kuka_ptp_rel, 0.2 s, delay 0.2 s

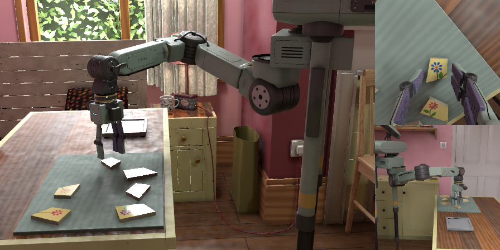R joints 34 106 -90 106 -74 86 93, 677 167 816, 0 0 -100, -37 -93 0, 55. Torso joints 560. Base. Camera 37 1240 1279, 33 -90 -30, -94 -34 -1

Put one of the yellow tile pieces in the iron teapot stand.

PTP_REL {A1 -0.07, A2 -0.42, A3 -0.58, A4 0.18, A5 -0.57, A6 -0.47, A7 0.12}
